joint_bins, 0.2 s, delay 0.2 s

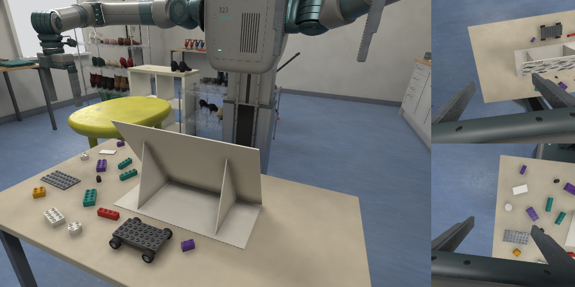R joints 10 89 -17 114 87 -84 27, 422 -558 984, -1 1 -100, 5 100 1, 128. L joints 114 50 -95 107 109 -99 58, 551 284 1216, 0 0 -100, 0 -100 0, 128. Torso joints 782. Base. Camera 1050 301 1249, -84 -34 -42, -39 92 3

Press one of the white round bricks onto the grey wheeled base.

130 123 115 128 119 136 130 255 128 128 128 128 128 128 128 255 128 128 128 128
